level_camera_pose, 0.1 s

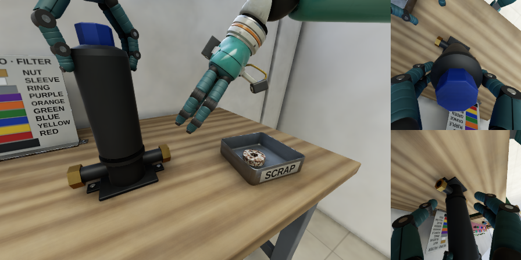R -10 92 277, -57 82 -6, -5 -10 -99, 70, tips 0 -44 146, 12 43 147, -12 43 146. L -160 -4 281, 1 100 0, -57 0 -82, 82, tips 0 52 145, 12 -48 147, -12 -47 147. Base. Head -12 24. Camera 252, 0 41 91, 100 0 0
R497523319443582494495490401070t500500500i500500500m500500500 L460499320501600500443500418082t500500500i500500500m500500500 B500500500 E500500

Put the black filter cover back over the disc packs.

R497523319443582494495490401071t500499500 L460500320500600500444499417087t500503500i500497500m500497500
